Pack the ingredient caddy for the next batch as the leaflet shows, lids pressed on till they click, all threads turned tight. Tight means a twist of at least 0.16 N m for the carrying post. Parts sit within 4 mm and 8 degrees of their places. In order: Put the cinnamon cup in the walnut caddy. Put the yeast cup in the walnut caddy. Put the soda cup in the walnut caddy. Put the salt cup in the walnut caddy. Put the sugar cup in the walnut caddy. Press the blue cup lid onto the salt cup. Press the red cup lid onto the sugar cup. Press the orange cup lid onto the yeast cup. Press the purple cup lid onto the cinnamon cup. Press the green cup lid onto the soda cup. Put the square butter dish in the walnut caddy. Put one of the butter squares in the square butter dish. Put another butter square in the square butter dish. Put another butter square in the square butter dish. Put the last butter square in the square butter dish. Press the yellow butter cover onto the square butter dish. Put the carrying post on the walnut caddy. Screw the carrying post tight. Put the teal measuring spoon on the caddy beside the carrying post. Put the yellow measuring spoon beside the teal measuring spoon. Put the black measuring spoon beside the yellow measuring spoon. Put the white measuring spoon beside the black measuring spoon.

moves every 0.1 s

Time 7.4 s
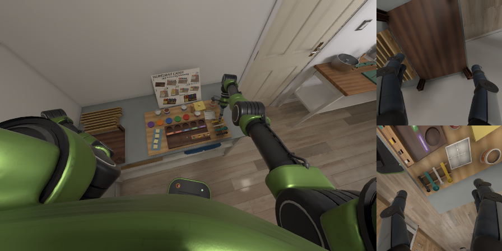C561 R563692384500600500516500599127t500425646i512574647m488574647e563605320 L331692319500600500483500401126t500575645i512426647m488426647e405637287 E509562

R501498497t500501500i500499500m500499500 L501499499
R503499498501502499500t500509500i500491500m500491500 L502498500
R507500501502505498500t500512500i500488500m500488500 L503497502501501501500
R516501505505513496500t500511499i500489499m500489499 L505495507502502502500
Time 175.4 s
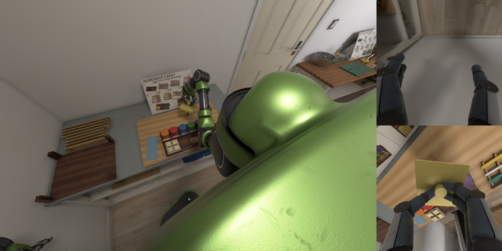C555 R503665411498600500598502481013t500486644i512516646m488514646e530644329 L344697206486599502525505403126t500575645i512426647m488426647e431654207 E455555

R471524434498478501500
R471525433498477501500
R471525434498477501500
R472524434499477501500
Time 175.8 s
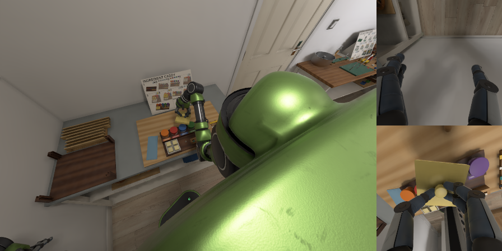C555 R494673390497600498600503507013t500486644i512516646m488514646e528651314 L344697206486599502525505403126t500575645i512426647m488426647e431654207 E455555

R472524434499478501500
R472523434499478501500
R472523435498478501500
R473525437498478501500
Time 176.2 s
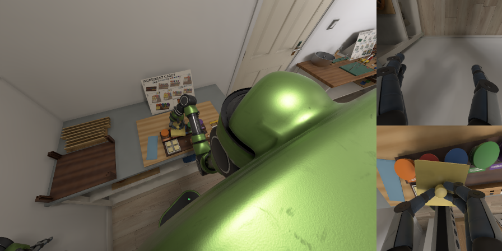C555 R484681369498600497595503531013t500486644i512516646m488514646e528655299 L344697206486599502525505403126t500575645i512426647m488426647e431654207 E455555

R475528440498478501500
R480528450499481501500
R487527465499486501500
R493521481499491501500
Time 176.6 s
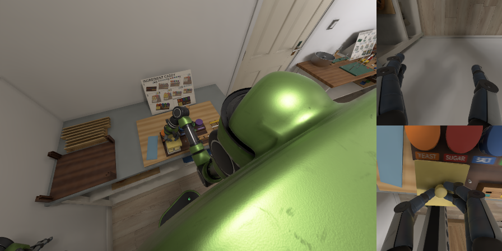C555 R477690352498600495586504551013t500486644i512516646m488514646e530657289 L344697206486599502525505403126t500575645i512426647m488426647e431654207 E455555

R497514492
R500508497t500522489i500479490m500481491
R501504499
hold
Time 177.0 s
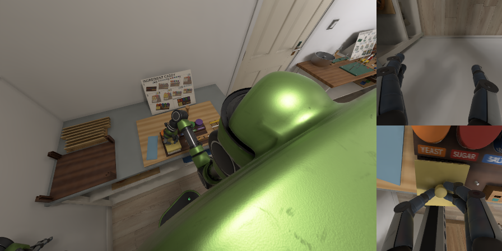C555 R476694350498600494584505554013t500485644i512516646m488514646e531657288 L344697206486599502525505403126t500575645i512426647m488426647e431654207 E455555

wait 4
R501500500
R501500501
hold
hold
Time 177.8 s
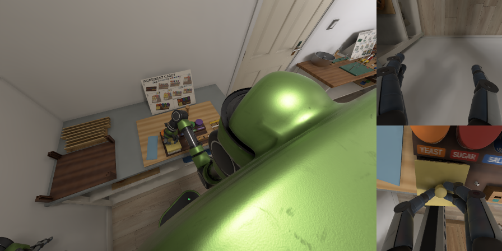C555 R476694351498600494584505554013t500485644i512516646m488514646e531657288 L344697206486599502525505403126t500575645i512426647m488426647e431654207 E455555

hold
R501504499502502498500
R501508499503503497500
R500510498503503497500
R500508498t500521490
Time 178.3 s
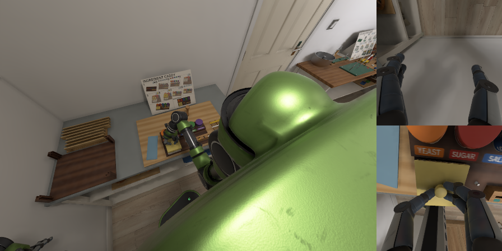C555 R476697351500600496585502552013t500485644i512516646m488514646e531657287 L344697206486599502525505403126t500575645i512426647m488426647e431654207 E455555

R499505497
R499504496502500499500
R499503495503500499500
R500503496504500499500
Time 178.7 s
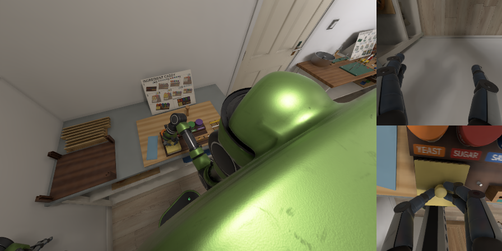C555 R476698350501600498586500552013t500485644i512516646m488514646e532657286 L344697206486599502525505403126t500575645i512426647m488426647e431654207 E455555

R500502498504500499500
R501503500503500498500
R501503501502500499500
R501503500
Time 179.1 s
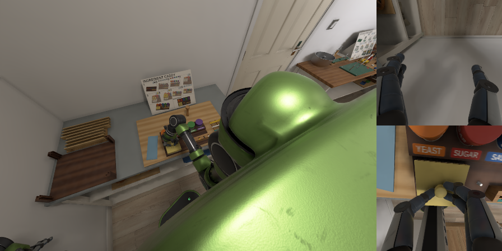C555 R475699349503600502586496552013t500485644i512516646m488514646e532657284 L344697206486599502525505403126t500575645i512426647m488426647e431654207 E455555

R501502500501500500500
hold
hold
hold
R501505500
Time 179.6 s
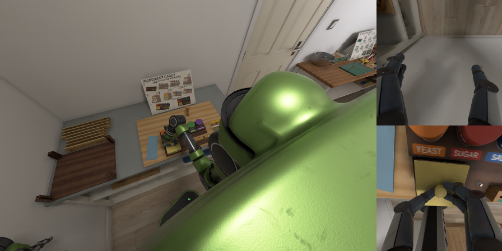C555 R475700350503600503586496552013t500485644i512516646m488514646e533657284 L344697207486599502525505403126t500575645i512426647m488426647e431654207 E455555

R501509500
R501511500
R502512500
R502512501t500523488i500481492m500482492
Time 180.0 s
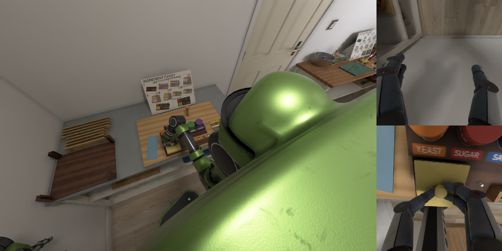C555 R475700350503600503586496552013t500486644i512516645m488514645e532657285 L344697207486599502525506403126t500575645i512426647m488426647e431654208 E455555

R502511501
R502506501
R502501501
R502500501
R502499501
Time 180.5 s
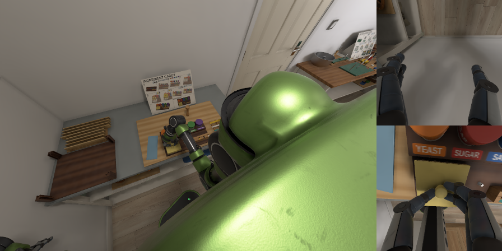C555 R475700350503600503586496552013t500486643i512517645m488514645e533657284 L344697207486599502525505403126t500575645i512426647m488426647e431654208 E455555

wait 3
Rt500517493i500485495m500486495
Rt500506498i500495499m500495499
R502499500t500499500i500501500m500501500
Rt500498500i500502500m500502500
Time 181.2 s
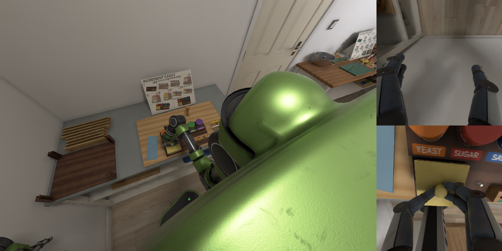C555 R476700350503600503586496552015t500484644i512517646m488515646e533657284 L344697207486599502525505403126t500575645i512426647m488426647e431654207 E455555

R501499500t500498500i500503500m500503500
R501498500t500497500i500504500m500504500
R501492500t500488500i500511500m500512500
R501485500501499501500t500487501i500509500
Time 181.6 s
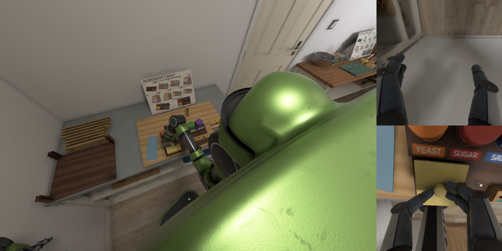C555 R476699349503600502586496552027t500479644i512523646m488521646e533657284 L344697206486599502525505403126t500575645i512426647m488426647e431654207 E455555

R501481499506497504500i500507500
R502479499513494507500t500496501m500504501
R503476499522486510500
R505471501528479511500
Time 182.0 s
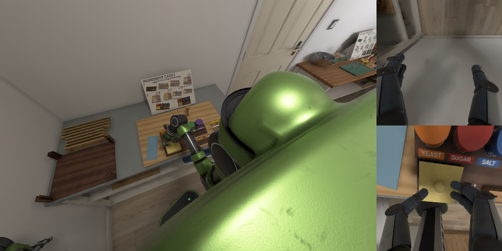C555 R476693350497599514582495556044t500469645i512530646m488529647e535658280 L344697206486599502525505403126t500575645i512426647m488426647e431654207 E455555

R507467507532472509500
R509467515534469505500
R512471525534467499500
R514477533533467494500
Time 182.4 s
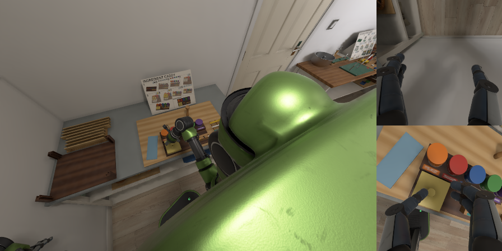C555 R478682355480587545562476575044t500469645i512530646m488530647e540657272 L344697207486599502525505403126t500575645i512426647m488426647e431654207 E455555

R516484540532467488500
R517490544531468484500
R519494547529468479500
R519497549526468476500
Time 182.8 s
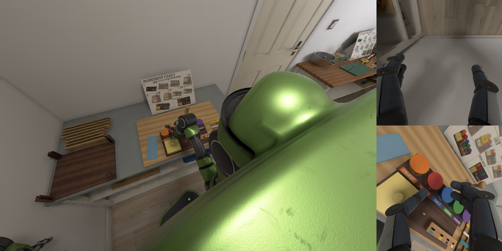C555 R483678369472572564527442577044t500469645i512530646m488530647e538657274 L344697207486599502525505403126t500575645i512426647m488426647e431654207 E455555

R520498551523469472500
R520498552520469470500
R520497553516470467500
R520497554512470465500
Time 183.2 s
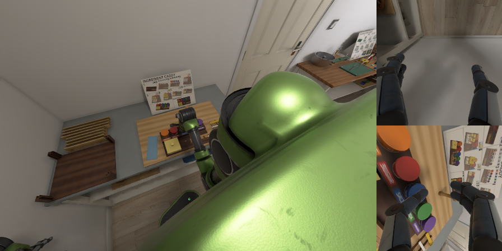C555 R489677386469565570480424562044t500469645i512530646m488530647e534657283 L344697206486599502525505403126t500575645i512426647m488426647e431654207 E455555

R519496554507469464500
R519496553502469463500
R518496552497469464500
R518496550492469465500
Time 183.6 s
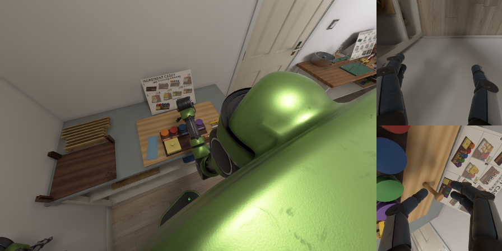C555 R495676403473573563433439542044t500469645i512530646m488530647e527655300 L344697206486599502525505403126t500575645i512426647m488426647e431654207 E455555

R517496549488469467500
R516496547484468468500
R514498545479468471500
R513501541475469474500
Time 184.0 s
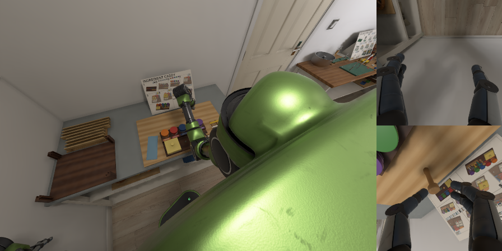C555 R500676418483589542406473520044t500469645i512530646m488530647e521647320 L344697206486599502525505403126t500575645i512426647m488426647e431654207 E455555

R510507533472472479500
R508511524471477483500
R505511514476484488500
R503509506482490492500
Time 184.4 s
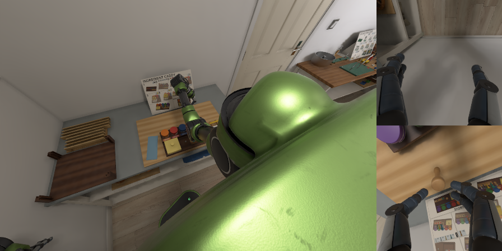C555 R503680426496600509400497497044t500469645i512530646m488530647e515634339 L344697206486599502525505403126t500575645i512426647m488426647e431654207 E455555

hold
R501502499496498498500
hold
hold
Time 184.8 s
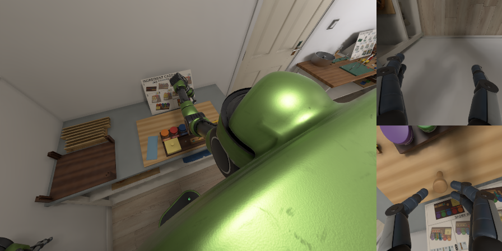C555 R503681427500600500400500493044t500469645i512530646m488530647e514630343 L344697206486599502525505403126t500575645i512426647m488426647e431654207 E455555

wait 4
R500499498
hold
hold
hold
R500505499
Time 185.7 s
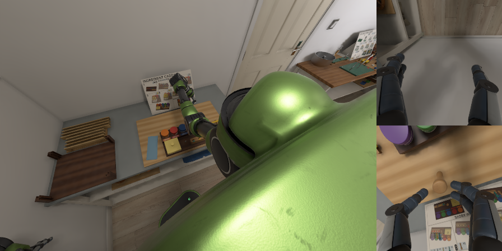C555 R503681427500600500400500493044t500469645i512530646m488530647e514630343 L344697206486599502525505403126t500575645i512426647m488426647e431654207 E455555

R500511499
R500517499
R500518499
R501513499
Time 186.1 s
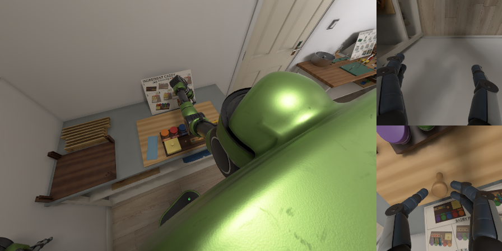C555 R503686427500600500400500493044t500469645i512530646m488530647e513630343 L344697206486599502525505403126t500575645i512426647m488426647e431654207 E455555

hold
hold
hold
hold
R500499499t500504500i500496500m500495500
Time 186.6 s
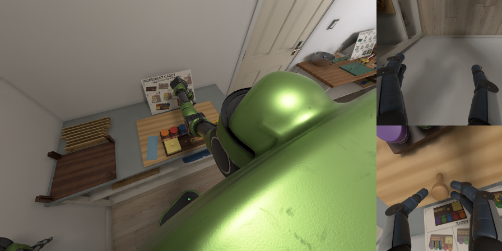C555 R503688427500600500400500493044t500469645i512530646m488530647e514630343 L344697206486599502525505403126t500575645i512426647m488426647e431654207 E455555

Rt500505500
Rt500505500i500496500m500495500
Rt500505500i500496500m500494500
Rt500505500i500496500m500495500
